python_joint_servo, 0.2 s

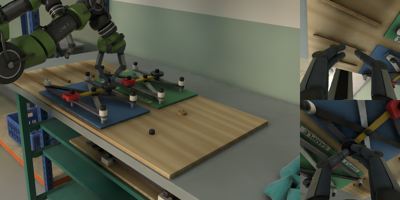R joints -12 -1 115 -27 -89 -136, 480 -182 85, -5 3 -100, -79 61 6, 3, tips 0 -10 144, 12 11 146, -12 10 146. L joints -6 3 114 37 -98 123, 476 111 106, -1 0 -100, 26 -97 0, 21, tips 0 20 145, 12 -19 146, -12 -18 146. Torso joints 681. Base. Camera -161 -1029 429, 65 66 -37, 72 -69 4
right.servo_j([-0.209, -0.013, 2.006, -0.474, -1.547, -2.373])
right.gripper.move(0.003)
right.move_thumb(0.000, -0.010, 0.144)
right.move_index(0.012, 0.011, 0.146)
right.move_middle(-0.012, 0.010, 0.146)
left.servo_j([-0.111, 0.050, 1.988, 0.649, -1.711, 2.147])
left.gripper.move(0.021)
left.move_thumb(0.000, 0.020, 0.145)
left.move_index(0.012, -0.019, 0.146)
left.move_middle(-0.012, -0.018, 0.146)
torso.move(0.681)
base.move(0.000, 0.000, 0.000)

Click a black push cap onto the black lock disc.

right.servo_j([-0.206, -0.014, 2.001, -0.473, -1.539, -2.373])
right.gripper.move(0.000)
right.move_thumb(0.000, 0.003, 0.138)
right.move_index(0.012, 0.000, 0.141)
right.move_middle(-0.012, 0.000, 0.142)
left.move_thumb(0.000, 0.019, 0.145)
left.move_index(0.012, -0.018, 0.146)
